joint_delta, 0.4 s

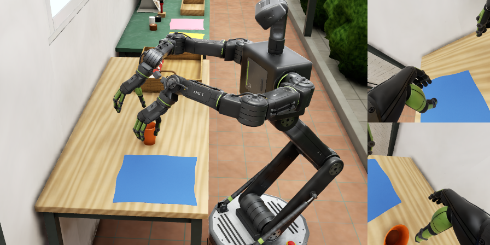R joints 94 34 -84 89 62 -76 55, 604 -137 179, 1 -1 -100, 100 4 1, 96, tips 15 -9 124, 21 102 125, 4 102 125, -13 102 122, -28 100 104. L joints 100 30 -93 88 67 -71 60, 601 95 185, 1 -1 -100, -100 6 -1, 40, tips 15 -20 124, 21 -74 126, 4 -74 125, -12 -75 122, -28 -77 109. Torso joints 358. Base. Camera 989 1442 1061, -31 -80 -51, -93 36 1

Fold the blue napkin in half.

R500498500499501499501501t500500500i500501500m500500500r500500500l500502499 L499505501501503503497499t500500500i500500500m500500500r500500500l500500500 B496552469
